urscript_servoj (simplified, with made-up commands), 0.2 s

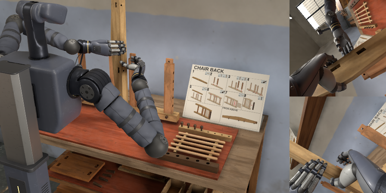R joints 5 46 -11 132 29 -19 118, 501 -146 387, 33 93 17, 94 -34 0, 57, tips 15 11 125, 21 83 126, 4 83 125, -13 84 122, -27 86 110. L joints 113 31 -110 124 -7 -33 28, 519 -86 435, 93 -35 -9, 35 94 0, 67, tips 15 -5 124, 21 -87 125, 5 -87 126, -12 -87 122, -27 -87 109. Torso joints 685. Base. Camera -985 -917 1000, 82 38 -43, 41 -91 -1
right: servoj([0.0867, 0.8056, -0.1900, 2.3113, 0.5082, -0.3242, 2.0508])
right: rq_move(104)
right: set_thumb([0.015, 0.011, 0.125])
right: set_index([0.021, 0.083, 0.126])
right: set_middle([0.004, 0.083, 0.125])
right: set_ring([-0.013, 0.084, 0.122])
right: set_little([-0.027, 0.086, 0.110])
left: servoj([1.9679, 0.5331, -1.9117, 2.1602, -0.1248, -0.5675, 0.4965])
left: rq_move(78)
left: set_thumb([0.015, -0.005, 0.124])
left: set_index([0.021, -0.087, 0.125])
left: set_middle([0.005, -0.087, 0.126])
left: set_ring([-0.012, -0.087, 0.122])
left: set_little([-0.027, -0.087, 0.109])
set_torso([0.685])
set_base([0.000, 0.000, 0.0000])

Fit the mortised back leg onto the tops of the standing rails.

right: servoj([0.0865, 0.8018, -0.1897, 2.3150, 0.5055, -0.3284, 2.0501])
right: rq_move(103)
right: set_index([0.022, 0.083, 0.126])
right: set_middle([0.004, 0.082, 0.125])
left: servoj([1.9724, 0.5351, -1.9102, 2.1650, -0.1218, -0.5703, 0.4964])
left: rq_move(117)
left: set_thumb([0.012, -0.047, 0.115])
left: set_index([0.020, -0.065, 0.123])
left: set_middle([0.004, -0.077, 0.124])
left: set_ring([-0.013, -0.083, 0.121])
left: set_little([-0.027, -0.084, 0.110])
set_base([0.000, 0.000, 0.0002])
